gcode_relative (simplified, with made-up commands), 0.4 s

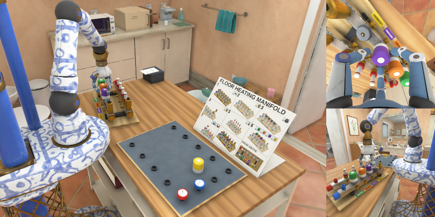R 332 300 138, 1 0 -100, -9 100 0, 54, tips 0 -35 147, 31 18 146, -30 17 146. Base. Camera -97 -944 801, 47 71 -52, 84 -54 1

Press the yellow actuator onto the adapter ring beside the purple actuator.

G91 G1 X0.4 Y-2.1 Z25.8 A0.0 B0.0 C-1.0 S56.8
M100 (thumb) 0.0 -1.9 0.0
M100 (index) 1.2 0.8 0.4
M100 (middle) -1.4 0.9 0.1
